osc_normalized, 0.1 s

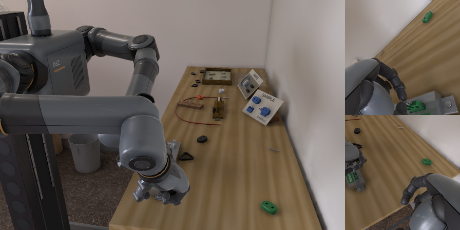R 520 -362 152, -42 15 -89, 73 63 -24, 24, tips 17 19 107, 26 74 109, 6 44 75, -13 40 66. L 471 -129 48, 3 25 -97, -89 -44 -14, 0, tips 17 -36 108, 25 -54 109, 6 -44 69, -13 -41 62. Base. Camera 683 -889 592, -21 89 -40, 98 22 -2

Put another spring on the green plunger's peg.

[0.000, 0.000, 0.000, 0.000, 0.000, 0.000, 0.51, 0.000, 0.000, 0.000, 0.000, 0.000, 0.000, 0.000, 0.000, 0.000, 0.000, 0.000, 0.000, 0.003, -0.002, -0.009, 0.000, 0.000, 0.000, 1.00, 0.000, 0.000, 0.000, 0.000, 0.000, 0.000, 0.000, 0.000, 0.000, 0.000, 0.000, 0.000, 0.000, 0.000, 0.000]
